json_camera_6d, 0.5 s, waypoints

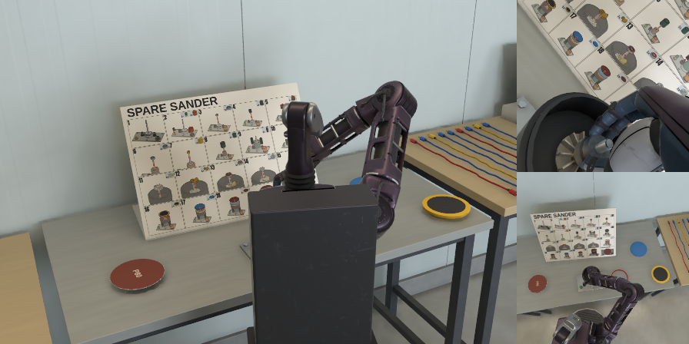R 74 83 1736, 4 91 41, -57 -32 75, 18, tips 12 24 104, 20 53 105, 5 56 105, -8 34 48, -18 34 43. Base. Camera 952, -4 -91 -42
{"arm": {"position": [0.074, 0.083, 1.736], "rotation": [-0.819, 0.266, -0.509, -0.573, -0.319, 0.755], "gripper": 0.018, "thumb": [0.012, 0.024, 0.104], "index": [0.020, 0.053, 0.105], "middle": [0.005, 0.056, 0.105], "ring": [-0.008, 0.034, 0.048], "little": [-0.018, 0.034, 0.043]}, "base": [0.000, 0.000, 0.000]}

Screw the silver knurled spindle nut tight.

{"arm": {"position": [0.073, 0.081, 1.736], "rotation": [-0.987, -0.036, 0.159, 0.159, -0.417, 0.895], "gripper": 0.003, "thumb": [0.015, 0.041, 0.099], "index": [0.018, 0.044, 0.103], "middle": [0.005, 0.046, 0.102], "ring": [-0.009, 0.035, 0.047], "little": [-0.018, 0.035, 0.043]}, "base": [0.000, 0.000, 0.000]}
